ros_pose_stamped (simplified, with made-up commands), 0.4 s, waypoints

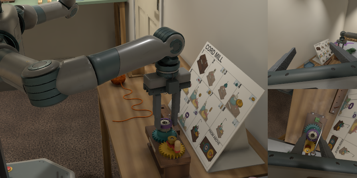R 583 -559 142, 0 1 -100, 99 17 0, 45. L 499 158 469, 68 -73 -7, -72 -68 12, 128. Base. Camera 320 -1430 727, 17 87 -46, 98 -20 -2
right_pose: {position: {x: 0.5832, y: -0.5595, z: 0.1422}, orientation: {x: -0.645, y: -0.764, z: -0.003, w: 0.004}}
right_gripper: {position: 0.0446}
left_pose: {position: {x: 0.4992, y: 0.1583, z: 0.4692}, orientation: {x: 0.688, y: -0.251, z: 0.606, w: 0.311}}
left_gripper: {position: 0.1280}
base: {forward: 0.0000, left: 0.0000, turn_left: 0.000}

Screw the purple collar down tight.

right_pose: {position: {x: 0.5748, y: -0.5559, z: 0.1419}, orientation: {x: -0.943, y: -0.334, z: -0.004, w: 0.005}}
right_gripper: {position: 0.0388}
left_pose: {position: {x: 0.4990, y: 0.1585, z: 0.4692}, orientation: {x: 0.688, y: -0.251, z: 0.606, w: 0.310}}
